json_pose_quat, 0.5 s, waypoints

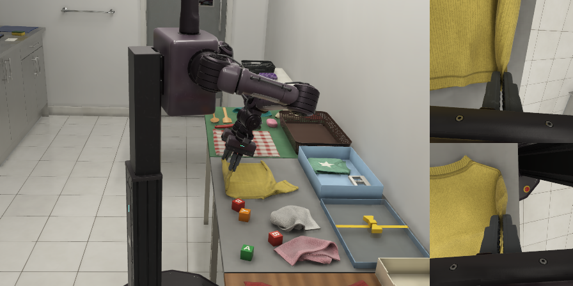R 235 -33 900, -27 7 -96, -93 25 28, 4. L 290 203 840, -38 10 -92, -89 23 40, 3. Base. Camera -427 -1701 1705, 31 88 -37, 95 -31 4
{"right": {"position": [0.235, -0.033, 0.900], "rotation": [0.088, 0.604, -0.784, -0.110], "gripper": 0.004}, "left": {"position": [0.290, 0.203, 0.840], "rotation": [0.123, 0.598, -0.775, -0.161], "gripper": 0.003}, "base": [0.000, 0.000, 0.000]}

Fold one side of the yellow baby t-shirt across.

{"right": {"position": [0.263, -0.040, 0.889], "rotation": [0.114, 0.597, -0.781, -0.147], "gripper": 0.006}, "left": {"position": [0.294, 0.202, 0.838], "rotation": [0.159, 0.590, -0.764, -0.207], "gripper": 0.000}}
